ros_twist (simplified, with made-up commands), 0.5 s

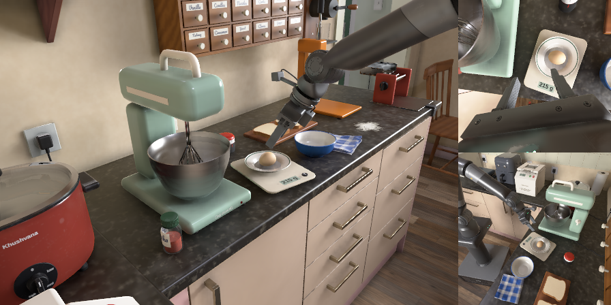R 638 -48 152, 52 3 -86, 9 -100 1, 65. Camera 275 722 510, 50 -75 -43, -84 -54 -4

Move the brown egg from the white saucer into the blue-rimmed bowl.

twist: {linear: {x: 0.043, y: -0.080, z: -0.055}, angular: {x: 0.01, y: -0.26, z: -0.61}}
gripper: {position: 0.065}
